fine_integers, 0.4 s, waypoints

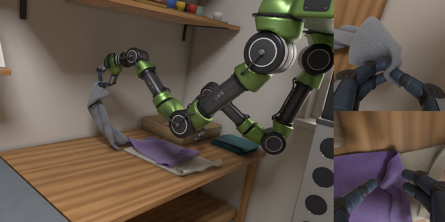R 491 -47 103, -5 0 -100, -100 3 5, 39, tips 0 -28 146, 12 28 147, -12 28 147. L 805 265 303, 60 0 -80, 76 30 58, 0, tips 0 8 142, 12 -9 144, -12 -8 144. Base. Camera -286 1083 533, 63 -74 -23, -74 -66 13
49117,-4748,10255,21591,-22323,-513,3940,0,-2850,14568,1151,2776,14654,-1152,2825,14661,80491,26498,30331,15172,20749,5110,6,0,845,14232,1152,-931,14432,-1152,-811,14450,0,0,0

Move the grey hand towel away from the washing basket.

49128,-4752,10245,21588,-22320,-516,3934,0,-2878,14574,1151,2757,14627,-1152,2754,14618,83832,28039,29185,15069,20753,5067,0,0,-953,13288,1151,405,13850,-1152,692,13751,1,-2,-3
